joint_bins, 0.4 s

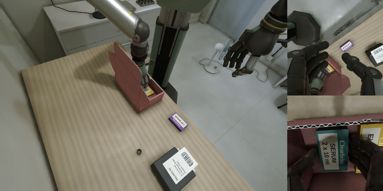R joints 89 28 -118 113 -64 -11 125, 414 -125 32, -1 0 -100, 67 74 -1, 62, tips 0 -43 145, 23 37 147, 0 37 147, -23 37 147. L joints 127 44 -114 114 -81 25 -18, 481 229 313, 0 -1 -100, 100 10 0, 26, tips 0 22 144, 23 -21 146, 0 -21 146, -23 -21 147. Torso joints 773. Base. Camera 898 -36 625, -57 -4 -82, -22 97 10

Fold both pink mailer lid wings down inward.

154 131 140 153 111 149 147 114 128 131 128 128 125 128 128 125 128 128 125 128 129 128 128 128 128 129 128 53 128 128 128 128 128 128 128 128 128 128 128 128 127 128 128 128
